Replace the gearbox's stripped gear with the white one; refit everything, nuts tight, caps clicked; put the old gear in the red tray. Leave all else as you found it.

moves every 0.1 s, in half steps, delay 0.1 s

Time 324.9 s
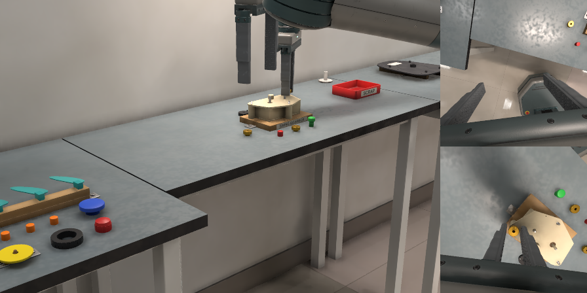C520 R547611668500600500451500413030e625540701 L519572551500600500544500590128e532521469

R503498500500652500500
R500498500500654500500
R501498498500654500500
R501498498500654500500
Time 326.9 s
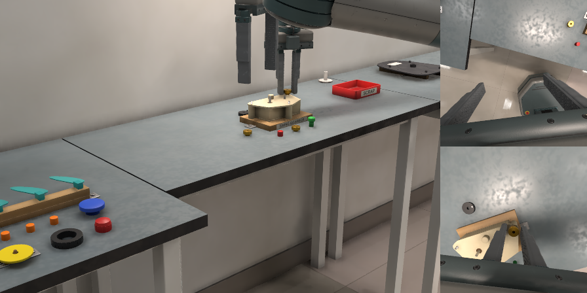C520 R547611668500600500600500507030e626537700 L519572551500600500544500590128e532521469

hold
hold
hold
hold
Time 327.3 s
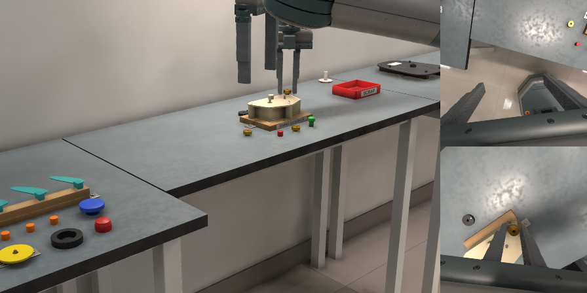C520 R547610667500600500600500496030e626537700 L519572551500600500544500590128e532521469

R503498500500486500470
R503498500502470501500
R503498500502434501500
R502498501502400501500
R502498501500374500500e497500497
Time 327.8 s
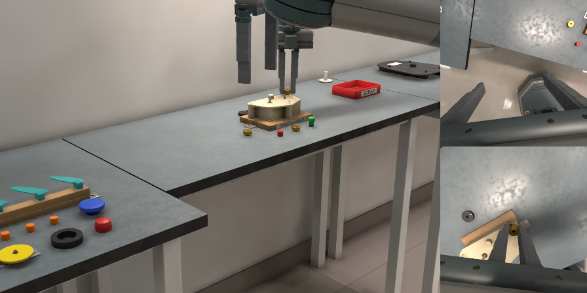C520 R547610667500600500599500516020e626537700 L519572551500600500544500590128e532521469

R502498501500362500500
R500498500500358500500
R500498500500356500500
R500498500500356500500
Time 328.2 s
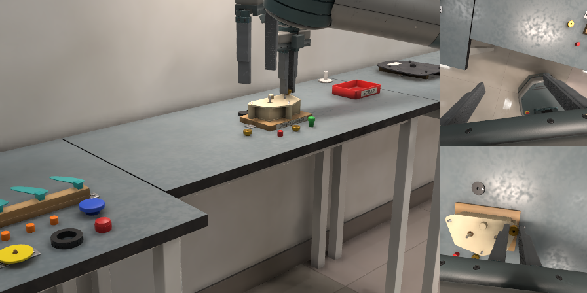C520 R547610667500600500563500578020e626537700 L519572551500600500544500590128e532521469

R500498500500356500500
R500498500500356500500
R500500500500354500500e498502499
R500500500500354500500
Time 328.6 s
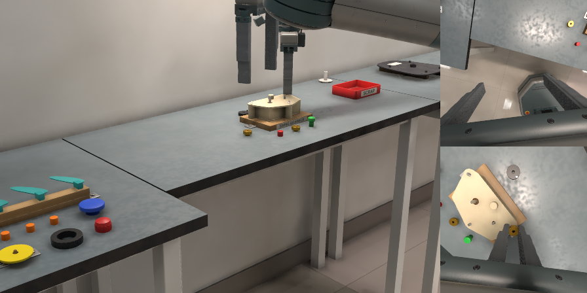C520 R547610668500600500489500599020e625538700 L519572551500600500544500590128e532521469

R500500500500354500500
R500500500500356500500
R500500500500356500500
R500500500500356500500
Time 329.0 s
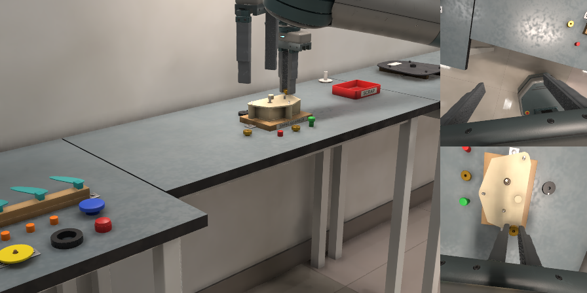C520 R547610668500600500422500563020e625539700 L519572551500600500544500590128e532521469

R500500500500356500500
R501500498500356500500
R501500498500356500500e498502499
R501500498500356500500
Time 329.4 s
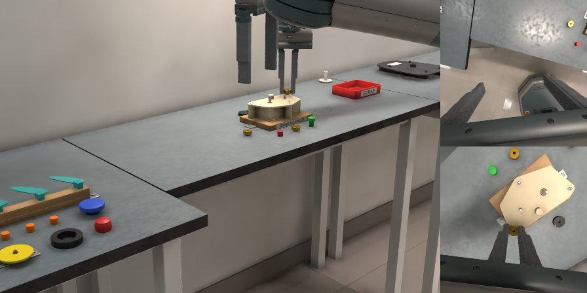C520 R547610668500600500401500489020e625540700 L519572551500600500544500590128e532521469

R501500498500354500500
R501500498500354500500
R501498498500356500500
R501496498500356500500
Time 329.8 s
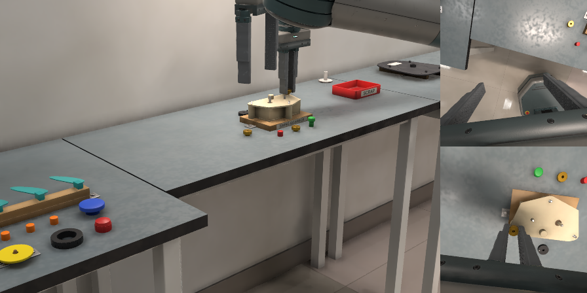C520 R547610668500600500437500422020e626540701 L519572551500600500544500590128e532521469

R501492498500362500500e497496497
R503492500500398500500e497494497
R502492501e497494497
R502494501500476500500e493500496
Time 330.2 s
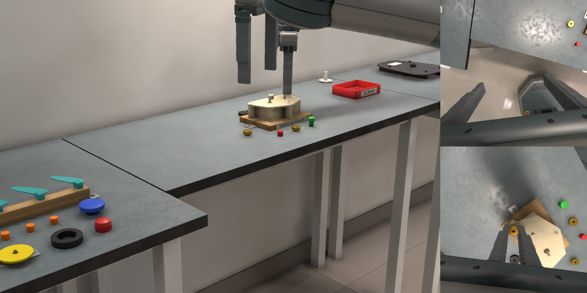C520 R547610667500600500500500400020e626539701 L519572551500600500544500590128e532521469

hold
hold
hold
R501488498500528500500
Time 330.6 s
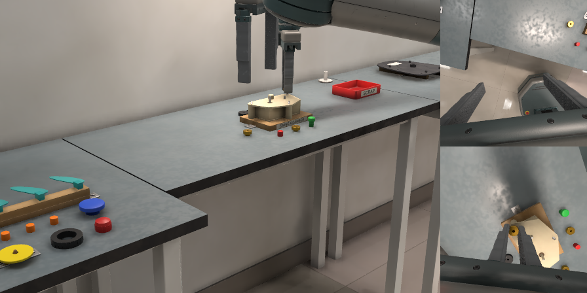C520 R547609668500600500506500400020e625539701 L519572551500600500544500590128e532520469

R500480503500556500500
R493480518500578500500
R483490538500586500500
R473512559500590500500
